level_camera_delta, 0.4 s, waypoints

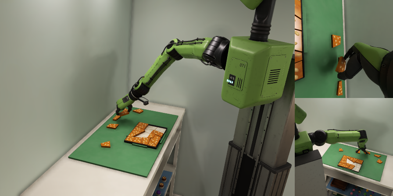R -96 698 1550, -7 82 57, -92 17 -36, 35, tips 13 11 124, 15 78 126, 6 44 67, -10 41 59. Base. Camera 1618, 3 36 93, 100 -7 0

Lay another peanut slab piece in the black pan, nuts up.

R542500479509527506485t501506500i500495500m500499501r500500501 B500500500
